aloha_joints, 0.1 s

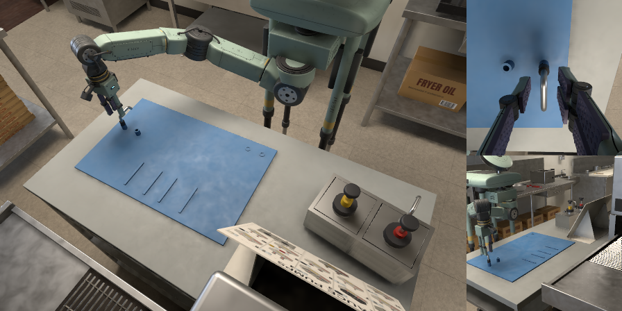R joints 85 106 -80 59 -81 107 -25, 592 -508 1003, 0 0 -100, 2 -100 0, 34. Torso joints 616. Base. Camera 1031 275 1774, -49 -33 -81, -50 86 -5
[1.482, 1.848, -1.388, 1.025, -1.418, 1.868, -0.428, 0.28, 0.616, 0.000, 0.000, 0.000]

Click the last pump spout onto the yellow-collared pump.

[1.505, 1.809, -1.402, 1.083, -1.431, 1.828, -0.403, 0.28, 0.616, 0.000, 0.000, 0.000]
